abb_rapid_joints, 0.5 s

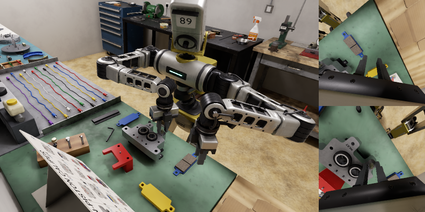R joints 94 -1 -90 106 -86 89 -137, 280 85 86, 0 0 -100, -90 44 0, 22. L joints 92 75 -76 122 99 -103 2, 349 310 146, 0 0 -100, 72 70 0, 28. Torso joints 362. Base. Camera 809 505 664, -63 -54 -56, -67 74 6
T_ROB_R: MoveAbsJ [94.4,-1.1,-89.8,106.1,-85.8,88.7,-136.6], vmax, fine, tool0;
T_ROB_R: g_MoveTo 21.9;
T_ROB_L: MoveAbsJ [92.4,74.8,-76.0,121.6,99.2,-103.3,2.2], vmax, fine, tool0;
T_ROB_L: g_MoveTo 28.3;
Set_torso [362.1];
Set_base [0.0,0.0,0.0];

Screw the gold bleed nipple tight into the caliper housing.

T_ROB_R: MoveAbsJ [94.3,-1.1,-89.9,106.1,-85.8,88.6,-137.0], vmax, fine, tool0;
T_ROB_R: g_MoveTo 6.9;
